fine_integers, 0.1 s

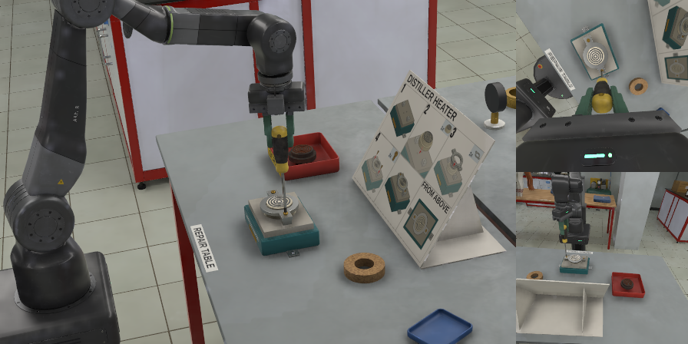R 561 25 251, 1 0 -100, 94 -34 1, 31. Base. Camera 161 -1527 1007, 19 87 -46, 96 -25 -7
56108,2487,25098,25693,18002,111,3097,0,0,0

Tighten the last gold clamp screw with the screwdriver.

56191,2477,24747,29461,11003,119,0,0,6,-1
